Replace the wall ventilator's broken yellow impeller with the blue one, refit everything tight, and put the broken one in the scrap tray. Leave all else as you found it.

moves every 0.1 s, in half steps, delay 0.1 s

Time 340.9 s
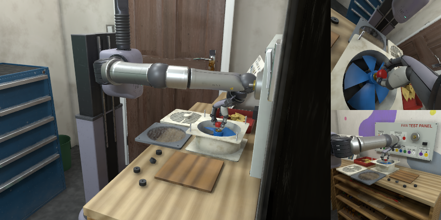C519 R547594481500600500443500582021t513524604i520557605m506557605r491535547e490547471

hold
hold
R499502502
R500504500
R500506500
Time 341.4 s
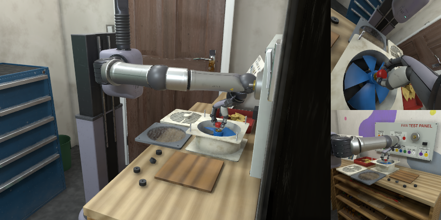C519 R547594481500600500443500582021t513524604i520557605m506557605r491535547e490547471

R499504502
R499506502
R499506504
R499508502
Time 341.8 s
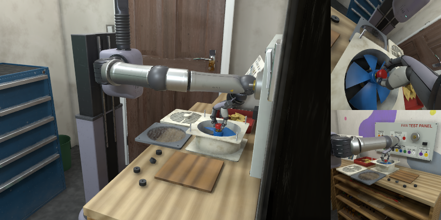C519 R547596481500600500443500582021t513524604i520557605m506557605r491535547e490548471

R499506502
R499506502
R499504502
hold
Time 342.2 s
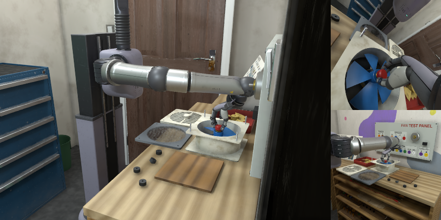C519 R547597481500600500443500582021t513524604i520557605m506557605r491535547e490548471

hold
hold
R498500501
R497500503498502499500
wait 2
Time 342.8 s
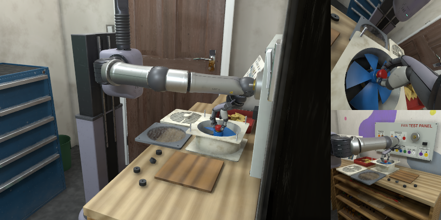C519 R547597481500600500443500582021t513523604i520556605m506557605r491535547e490548471

R499498504500510500500
R499500504501548498500
R499500502501590498500
R498498501501620498500i499495499m499494498r500501500
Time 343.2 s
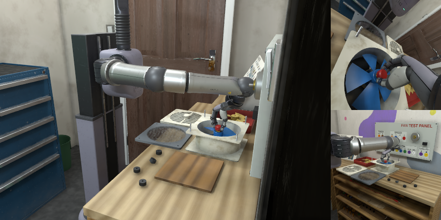C519 R547597481500600499466501594021t513523604i520556605m506557604r491535547e484547465

R499498502500630500500e394490419
R499498502502634501500
R499498502502632499500
R499498502501628496500e416470460
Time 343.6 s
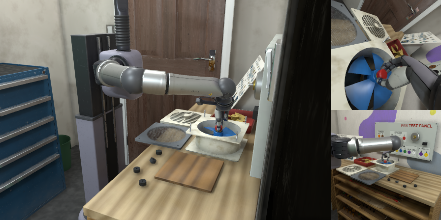C519 R546597481499600499544502590021t513524604i520557605m505557604r491536547e466544452

R501498504501622496500
R501498502501610496500
R501498502503600497500
R501498502502594499500
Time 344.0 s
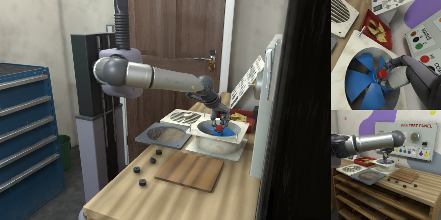C519 R546597481500600499592500540021t513523604i520557605m505557604r491536547e457536449

R501498502502594499500
R501498502500600500500e526450526
R502498501500608500500
R502498501501618498500
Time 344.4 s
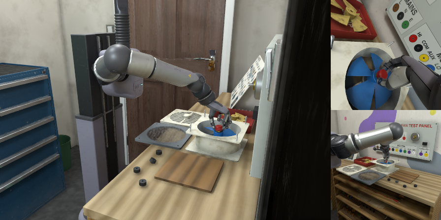C519 R546597481499600500598501480021t513524604i520557605m505557605r491536547e461527453

R502498501501626498500
R502498501499630498500e584488557
R502498501499632498500t500511497m500495499
R500498500499634498500t500512497
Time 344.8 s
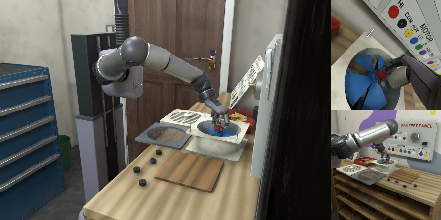C519 R546597481500600500555500417021t513523604i520556605m505557605r491536547e474524463

R500498500500634500500t500513496e581518566
R500498500500632500500t501515496m500495498
R498500501500632500500
R498498501500608500500
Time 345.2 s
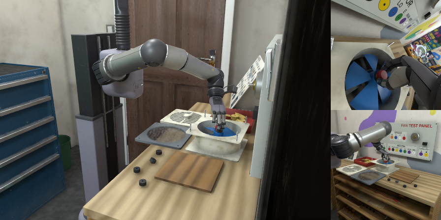C519 R547597481500600500476500403021t511523604i520556605m505557605r491536547e488527474

R497498503500564500500e530510535
hold
hold
hold
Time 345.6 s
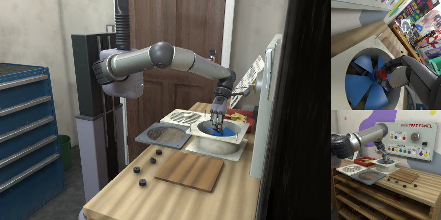C519 R547597481500600500450500414021t512524604i520557605m505557605r491536547e492529478

R498498501
R498498501500494500500t501507498i499497499m500497499
R498498501500484500500t500499500i500499500m500499500
R498498501500456500500t500498500i500502500m500502500
R498500501500420500500t500498500i500503500m500503500e465474468
